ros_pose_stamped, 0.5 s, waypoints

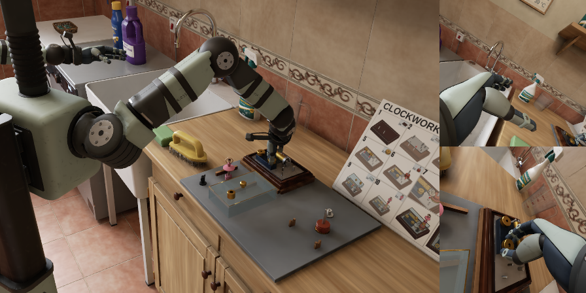R 527 -407 70, 0 1 -100, 92 39 0, 17, tips 13 23 104, 20 53 105, 6 54 105, -9 35 47. L 534 202 271, 19 -97 -15, -98 -19 0, 81, tips 13 10 103, 18 -89 104, 3 -89 105, -11 -90 102. Base. Camera -514 -808 761, 75 42 -51, 50 -86 3
right_pose: {position: {x: 0.5267, y: -0.4074, z: 0.0700}, orientation: {x: -0.554, y: -0.832, z: -0.004, w: 0.002}}
right_gripper: {position: 0.0172}
right_thumb: {thumb_x: 0.0131, thumb_y: 0.0234, thumb_z: 0.1039}
right_index: {index_x: 0.0201, index_y: 0.0529, index_z: 0.1049}
right_middle: {middle_x: 0.0056, middle_y: 0.0537, middle_z: 0.1050}
right_ring: {ring_x: -0.0088, ring_y: 0.0353, ring_z: 0.0470}
left_pose: {position: {x: 0.5341, y: 0.2016, z: 0.2707}, orientation: {x: 0.586, y: -0.481, z: 0.502, w: 0.417}}
left_gripper: {position: 0.0806}
left_thumb: {thumb_x: 0.0126, thumb_y: 0.0103, thumb_z: 0.1033}
left_index: {index_x: 0.0178, index_y: -0.0890, index_z: 0.1043}
left_middle: {middle_x: 0.0033, middle_y: -0.0895, middle_z: 0.1053}
left_ring: {ring_x: -0.0106, ring_y: -0.0901, ring_z: 0.1021}
base: {forward: 0.0000, left: 0.0000, turn_left: 0.000}

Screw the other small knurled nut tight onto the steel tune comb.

right_pose: {position: {x: 0.5265, y: -0.4077, z: 0.0705}, orientation: {x: -0.634, y: -0.773, z: -0.004, w: 0.002}}
right_gripper: {position: 0.0019}
right_thumb: {thumb_x: 0.0142, thumb_y: 0.0469, thumb_z: 0.0954}
right_index: {index_x: 0.0182, index_y: 0.0414, index_z: 0.1009}
right_middle: {middle_x: 0.0048, middle_y: 0.0407, middle_z: 0.0994}
right_ring: {ring_x: -0.0088, ring_y: 0.0363, ring_z: 0.0470}
left_pose: {position: {x: 0.5341, y: 0.2013, z: 0.2708}, orientation: {x: 0.586, y: -0.481, z: 0.502, w: 0.417}}
